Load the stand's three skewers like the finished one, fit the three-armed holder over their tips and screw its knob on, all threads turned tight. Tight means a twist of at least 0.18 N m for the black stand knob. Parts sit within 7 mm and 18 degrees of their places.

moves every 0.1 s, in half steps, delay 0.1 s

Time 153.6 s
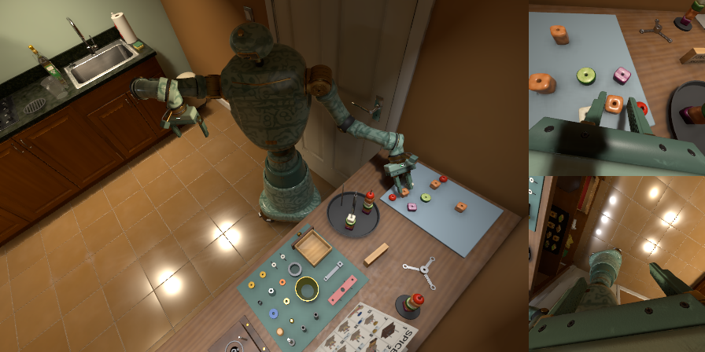C552 R391677439501600500401501515110e338645484 L601769406520573434404499471037e553750500

L501512502
L503524501
L503528501
L502524499500500500497
L500516500
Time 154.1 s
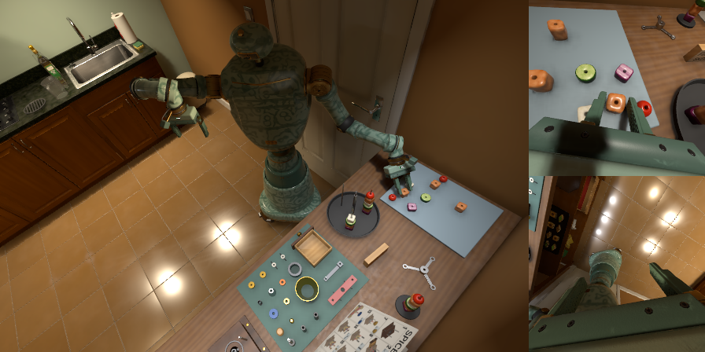C552 R391677439501600500401501515110e338645484 L601773406520573434404499471037e552751500

L500506500500500500497
hold
L501500502500500500497
hold
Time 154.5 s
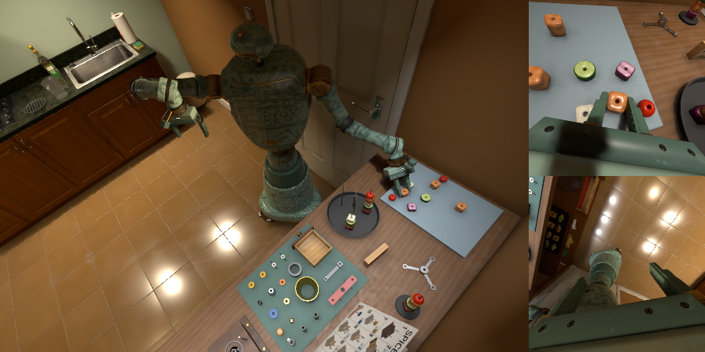C552 R391677439501600500401501515110e338645484 L601775406520573434404499471032e552751500

hold
hold
hold
L498478501
L495452498
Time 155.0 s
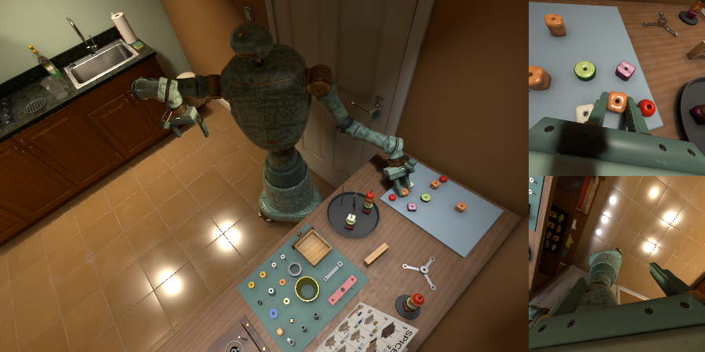C552 R391677439501600500401501515110e338645484 L601775406520573434404499471031e552751501

L483424488500494500500e504498478
L464414478500486500500e494504456
L444414465500478500500e478508439
L434422457499472498500e466508423
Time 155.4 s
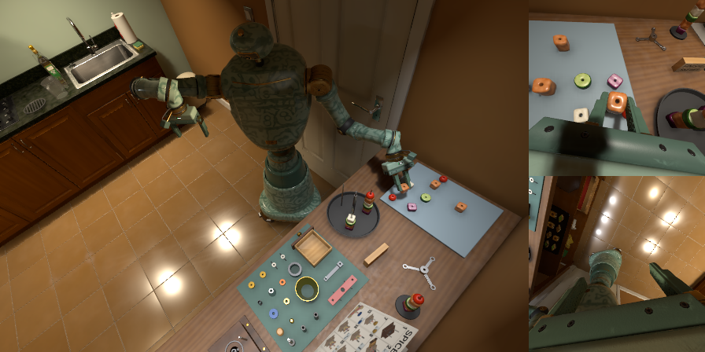C552 R391677439501600500401501515110e338645484 L597761403523573435406500467031e552751496

L430426450497470499500e451506408
L427430449497468499500
L425434449497468499500
L422436448497466499500
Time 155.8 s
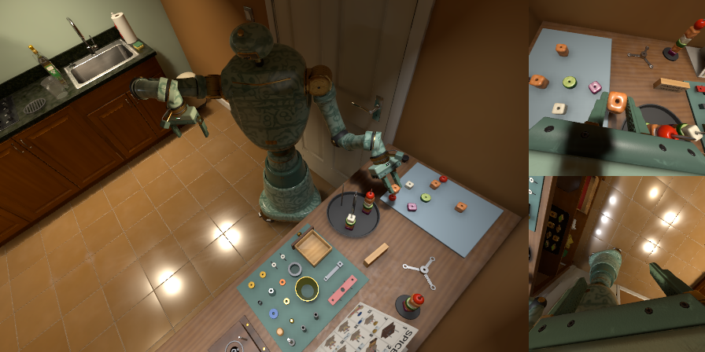C552 R391677439501600500401501515110e338645484 L581744392539571442416500445031e543752478

L419444447498466501500
L416452449500468500500
L410460451500468500500
L403464455500468500500e419458438
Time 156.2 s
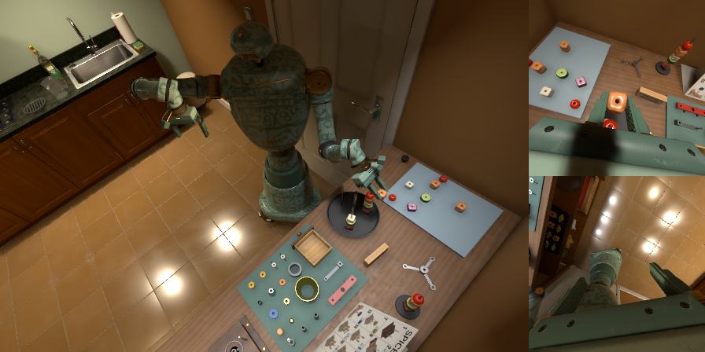C552 R391677438501600500401501515110e338645484 L563733381552571452432501427031e526747458

L402470462501472502500e422458448
L406476469501476502500e424458460
L425484480501482502500e436464472
L446488487501488502500e455472482
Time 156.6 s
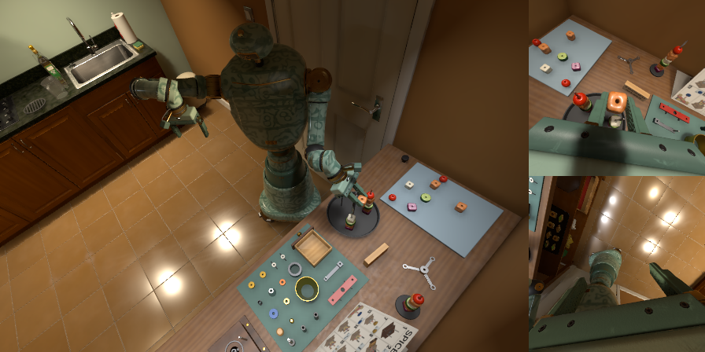C552 R391677438501600500401501515110e338645484 L543727373560571464448501415031e509738447

L475496495501494502500e479486490
L492498497
hold
hold
L501500502
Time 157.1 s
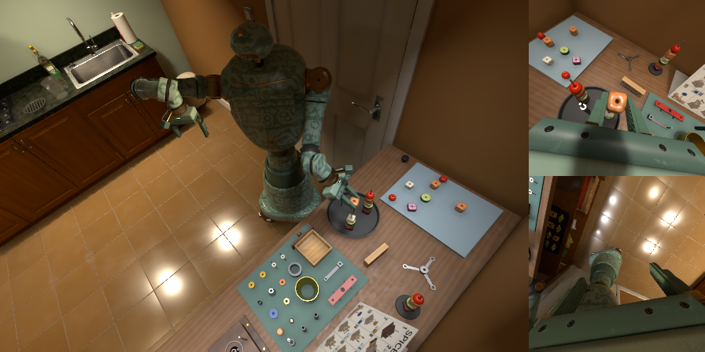C552 R391678439501600500401501515110e338645484 L538725372561572467451501413031e503734444

hold
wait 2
L501508502
L499518503
L499524503
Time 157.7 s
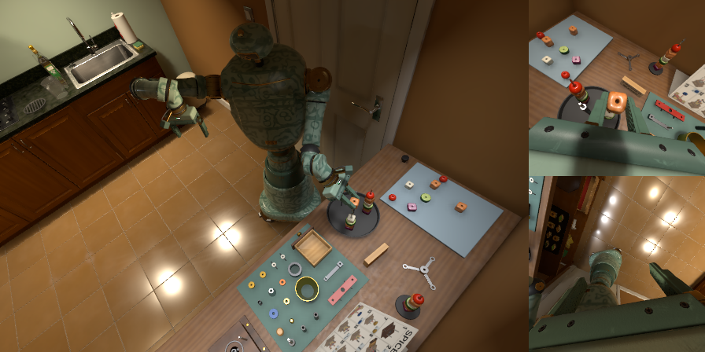C552 R391677439501600500401501515110e338645484 L538727372561572467451501413031e503735445

L501524502
L500528500
L500538500
L501556502
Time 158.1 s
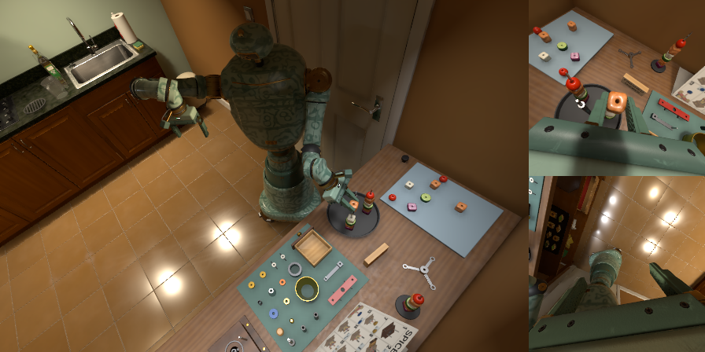C552 R391677439501600500401501515110e338645484 L538732372561572466451501413031e504737447

L501572502
L498570501e523526528
L498560501e523520524
L500544500
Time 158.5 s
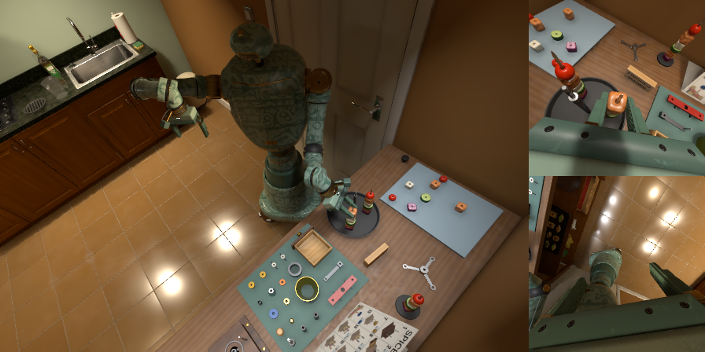C552 R391677439501600500401501515110e338645484 L538747373562571467451501413031e508743453

L501530502500500500514
L501516502
hold
hold
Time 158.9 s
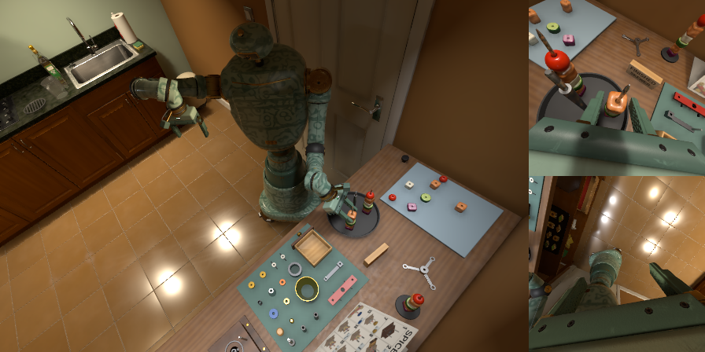C552 R391677439501600500401501515110e338645484 L538752373562571467451501413045e510745456

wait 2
L487480509
L472460516
L464434518500496500500
L471416513500490500500
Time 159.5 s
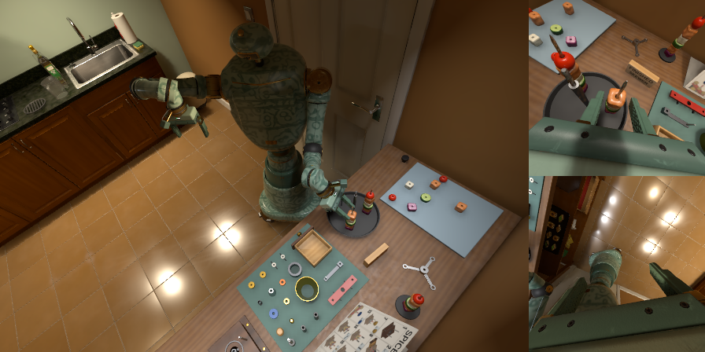C552 R391677439501600500401501515110e338645484 L535747375561571467451501413045e507744456

L505406506500482500500e467454452
L550414502502474499497
L588438505503472501500
L608464510501474502500
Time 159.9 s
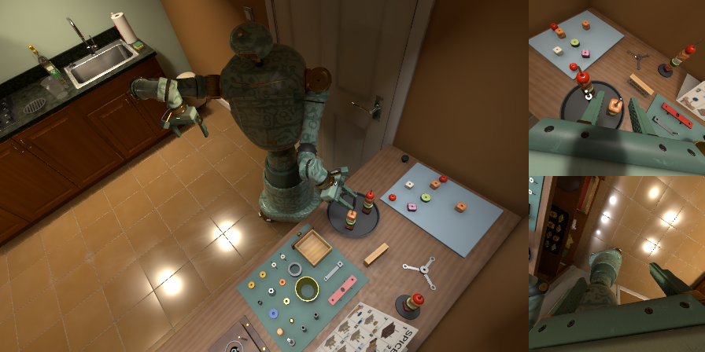C552 R391677439501600500401501515110e338645484 L539729376565572476464502407042e500735447

L616486517499476503500
L619498523499478503500e565498483
L615510527500480500500e570506492
L614518530500480500500e569508499
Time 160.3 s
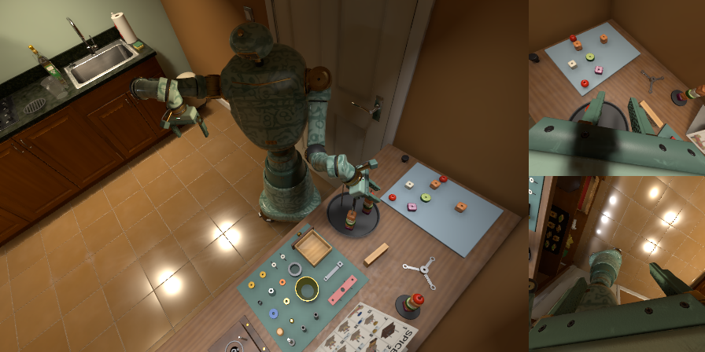C552 R391677439501600500401501515110e338645484 L563727379567573488480501402042e509732440

L610526532501482502500e565510505
L608528535501484502500e566510511
L608534540500484500500e567514518
L604538541500484500500e565514521
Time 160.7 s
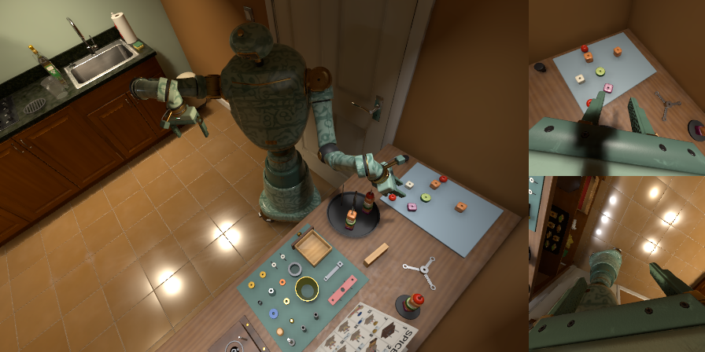C552 R391677438501600500401501515110e338645484 L586733386567574497493502400042e524733441

L600542543499484498500e563514526
L597544545499484498500e562512529
L597546550499486498500e560512535
L595550550500486500500e559510537
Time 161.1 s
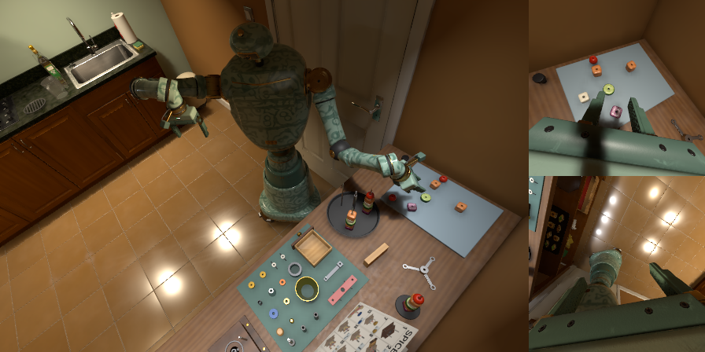C552 R391677439501600500401501515110e338645484 L607742395567574505505502400042e537736446

L592552552500486500500e557508538
L588554554499486498500e554508540
L584556556499488498500e551506544
L583558557501488497500e551504544
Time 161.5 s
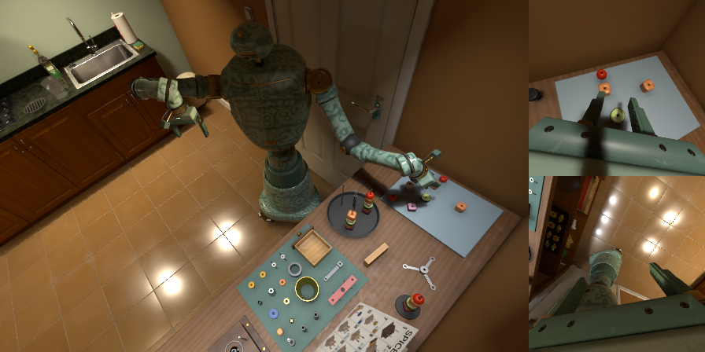C552 R391678439501600500401501515110e338645484 L624752404567573511514502401042e549738453

L578556557501488497500e548500541
L572556553501488497500
L555542542499492498500
L536530531499494498500
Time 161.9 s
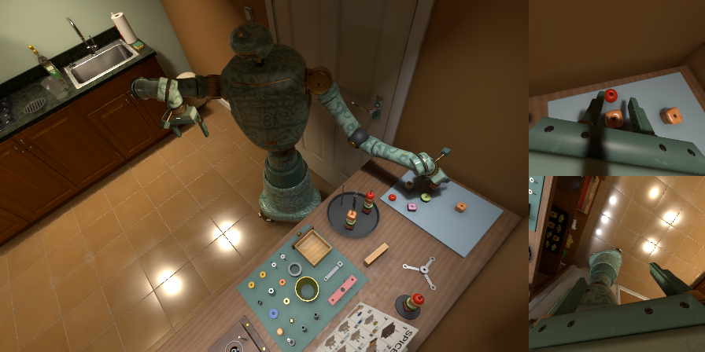C552 R391677439501600500401501515110e338645484 L641764416567572518524503403042e559738462

L517516516
L507506505
hold
hold
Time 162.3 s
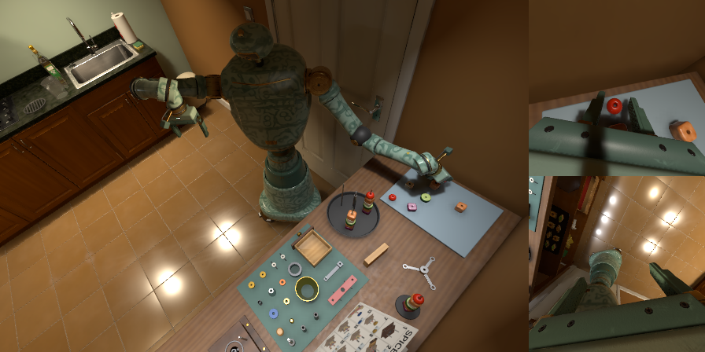C552 R391677439501600500401501515110e338645484 L646768421567572520526502404042e562737464

hold
L498510501
L500520500
L500526500
L501526502
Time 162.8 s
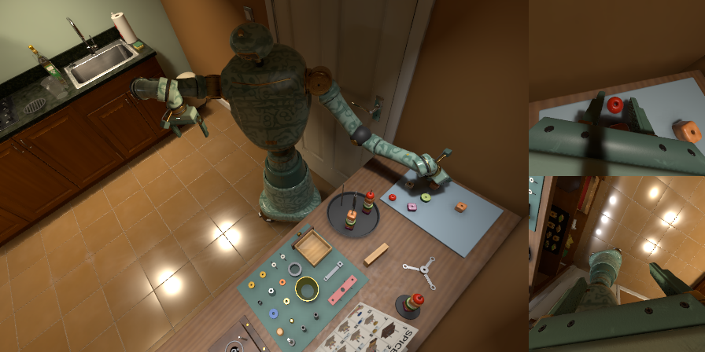C552 R391677439501600500401501515110e338645484 L646771420567572520526502403042e562737464

L501524502
L500520500500500500497
L499512498500500500496
L500506500500500500497
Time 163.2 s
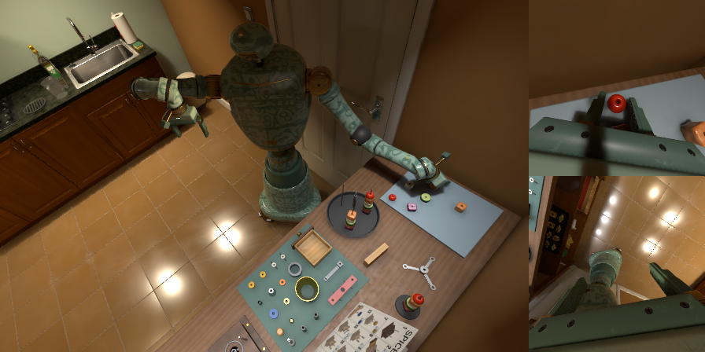C552 R391677439501600500401501515110e338645484 L646776421567571520526502404038e563737465

hold
L500500500500500500497
hold
L500498500500500500497
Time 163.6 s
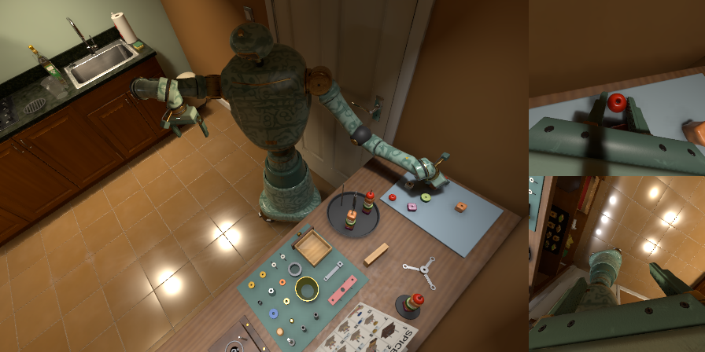C552 R391677439501600500401501515110e338645484 L646776421567571520526502404033e563737465

hold
L501498502500500500497
hold
hold
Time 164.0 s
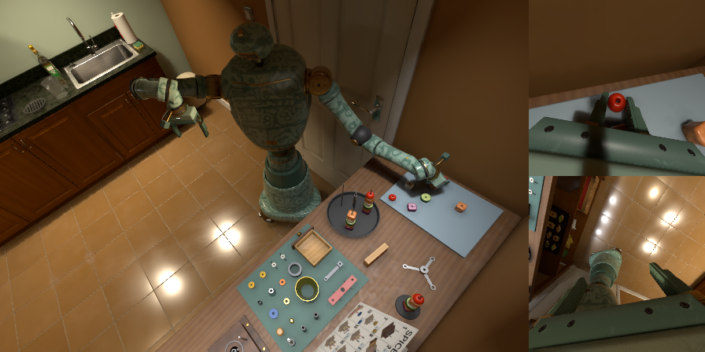C552 R391677439501600500401501515110e338645484 L646776421567571520526502404029e563737465

hold
L499478503
L498454501500500500497
L487430496498506501508
L471420488498512501500e486508498
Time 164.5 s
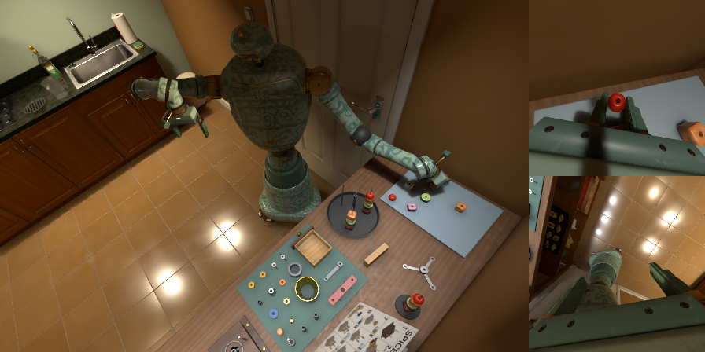C552 R391677439501600500401501515110e338645484 L646772421567572520526502403028e562737464

L447426475500520500508
L426438464503524501500
L414448458503526501500
L410452456500524500500
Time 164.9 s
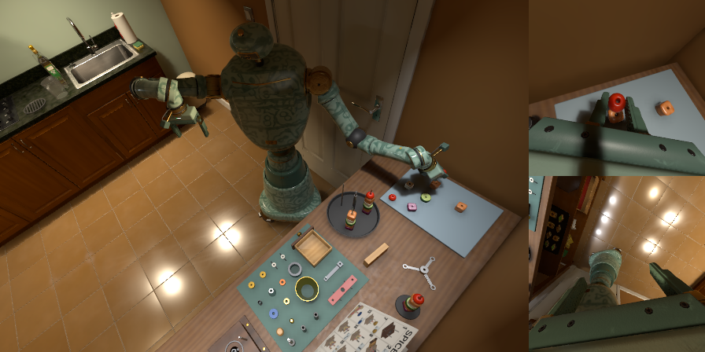C552 R391677439501600500401501515110e338645484 L638758417568572512515501401028e556740464

L408456455500524500500e451514482
L406458456500522500500e452508480
L406460456501522502500e450504476
L402462453501522502500
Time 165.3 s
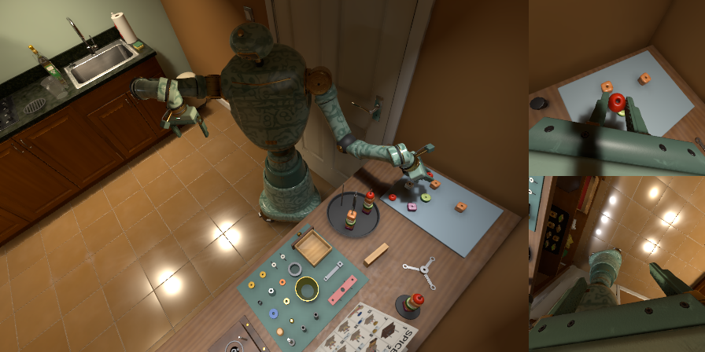C552 R391677439501600500401501515110e338645484 L617747406569572498496502400028e546744460

L402464453500520500500
L403466455500520500500
L403466455500520500500
L401468456500520500500e451494478
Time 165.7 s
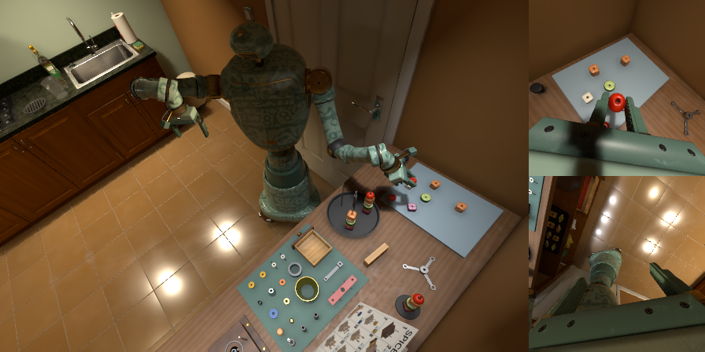C552 R391678438501600500401501515110e338645484 L599740398568572489483502402028e534743455

L401470456500518500500
L401472456500518500500
L401476456500518500500
L402478458500516500500
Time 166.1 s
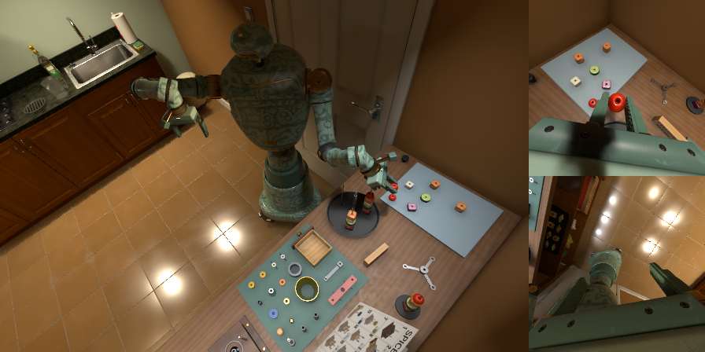C552 R391677439501600500401501515110e338645484 L578734389566572480469502405028e522742450

L400480458500514500500e451484487
L399484459500514500500e453484488
L404488461498514501500e454484490
L410492465498512501500e455484491
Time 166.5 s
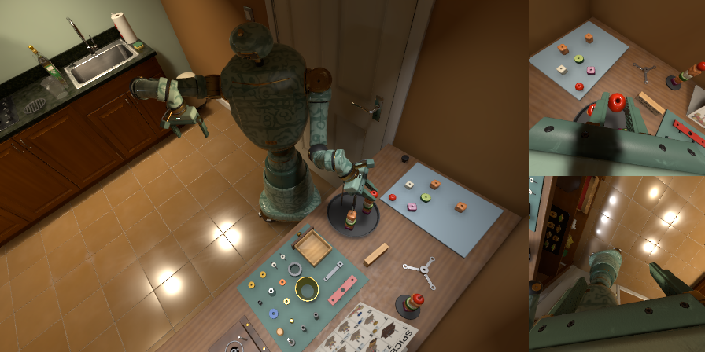C552 R391677439501600500401501515110e338645484 L555729379563572472457502410028e512738447

L427492472500508500500e465486493
L451496482500506500500
L476498492
L494500496
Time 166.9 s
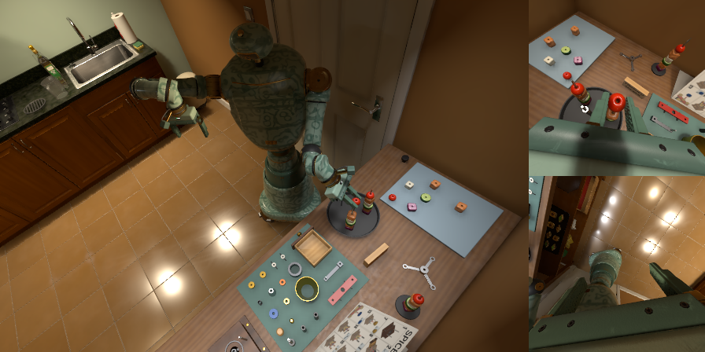C552 R391678439501600500401501515110e338645484 L540727373562572468452502412028e504735445

L500500500
hold
hold
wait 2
L500510500
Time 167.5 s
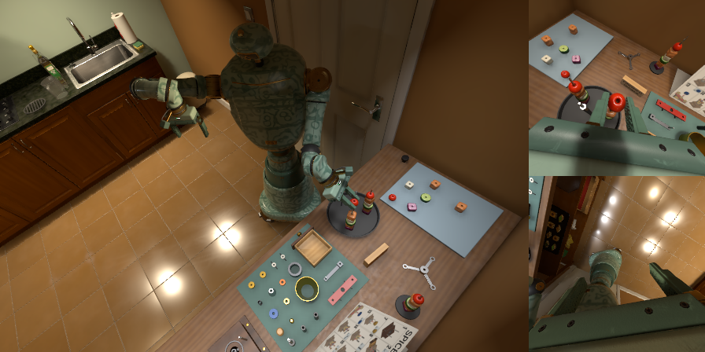C552 R391677439501600500401501515110e338645484 L538727372561572467451501413028e504735445

L498520501
L498522501
L501522502
L501532502
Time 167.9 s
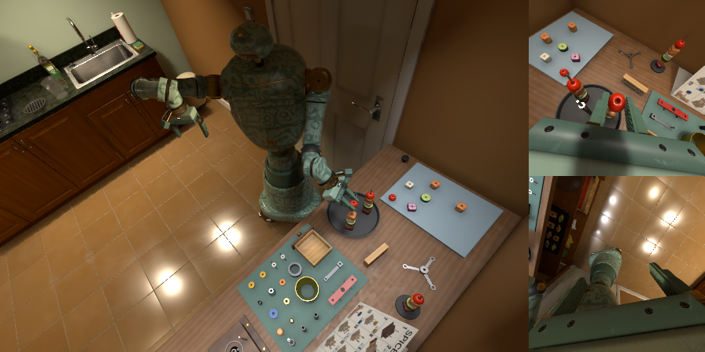C552 R391677439501600500401501515110e338645484 L538731372561572467451501413028e504737446

L500540500
L500548500
L501554502
L501546502e520518521
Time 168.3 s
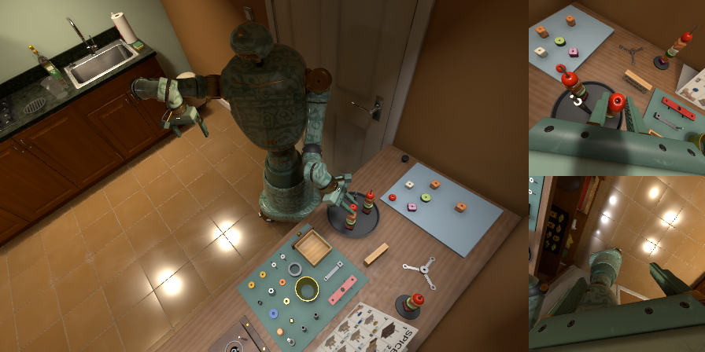C552 R391677439501600500401501515110e338645484 L538739372561572467451501413028e506740450

L501532502500500500514
L500516500
hold
hold
